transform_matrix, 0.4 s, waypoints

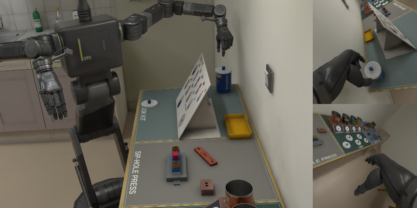R 536 -282 335, 0 1 -100, 100 0 0, 96, tips 15 -12 123, 21 106 124, 4 106 125, -13 107 122, -28 104 102. L 117 687 226, -2 -10 -99, -97 24 -1, 40, tips 15 -9 124, 15 -84 126, 6 -43 74, -10 -40 66, -21 -39 59. Base. Camera 1829 -467 925, -83 36 -43, 43 90 -8
right matrix: 0.001 1.000 0.003 0.536 1.000 -0.001 0.007 -0.282 0.007 0.003 -1.000 0.335; gripper: 0.096; thumb: 0.015 -0.012 0.123; index: 0.021 0.106 0.124; middle: 0.004 0.106 0.125; ring: -0.013 0.107 0.122; little: -0.028 0.104 0.102
left matrix: -0.244 -0.970 -0.016 0.117 -0.965 0.244 -0.101 0.687 0.102 -0.010 -0.995 0.226; gripper: 0.040; thumb: 0.015 -0.009 0.124; index: 0.015 -0.084 0.126; middle: 0.006 -0.043 0.074; ring: -0.010 -0.040 0.066; little: -0.021 -0.039 0.059
base: 0.000 0.000 0.000

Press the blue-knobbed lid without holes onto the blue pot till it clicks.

right matrix: 0.001 1.000 0.003 0.535 1.000 -0.001 0.008 -0.282 0.008 0.003 -1.000 0.336
left matrix: -0.244 -0.970 -0.016 0.096 -0.964 0.244 -0.104 0.688 0.105 -0.010 -0.994 0.246; thumb: 0.014 -0.008 0.124; little: -0.021 -0.040 0.059
